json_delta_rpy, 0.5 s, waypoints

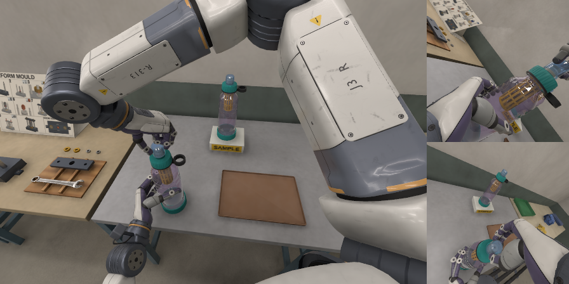R 484 -41 298, 1 1 -100, 26 -97 -1, 27, tips 15 25 124, 24 67 125, 6 66 125, -10 43 56, -22 41 51. L 486 -39 136, 34 -94 3, -94 -34 -2, 78, tips 16 3 126, 21 -90 127, 4 -90 126, -13 -90 122, -28 -89 109. Base. Head -25 44. Camera 124 -34 632, 65 -30 -69, -42 -91 0

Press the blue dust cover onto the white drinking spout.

{"right": {"position": {"x": 0.4, "y": -0.1, "z": -12.7}, "grip": 0.12, "thumb": {"thumb_x": 0.1, "thumb_y": 12.7, "thumb_z": -3.0}, "index": {"index_x": -2.0, "index_y": -6.0, "index_z": -2.0}, "middle": {"middle_x": -0.1, "middle_y": -6.0, "middle_z": -2.1}, "ring": {"ring_x": -0.3, "ring_y": -0.6, "ring_z": 0.2}, "little": {"little_x": 0.5, "little_y": -0.2, "little_z": 0.2}}, "left": {"position": {"x": 0.3, "y": 0.0, "z": -1.8}, "rotation": {"roll": -0.1, "pitch": 0.3, "yaw": -0.1}, "grip": 0.65, "thumb": {"thumb_x": -3.4, "thumb_y": -24.9, "thumb_z": 2.0}, "index": {"index_x": -0.5, "index_y": 10.1, "index_z": 0.2}, "middle": {"middle_x": 0.4, "middle_y": 10.2, "middle_z": -1.9}, "ring": {"ring_x": -0.1, "ring_y": 6.0, "ring_z": 0.0}, "little": {"little_x": -0.3, "little_y": 2.0, "little_z": 0.8}}, "base": {"forward": -0.1, "left": -0.2, "turn_left": 0.0}}
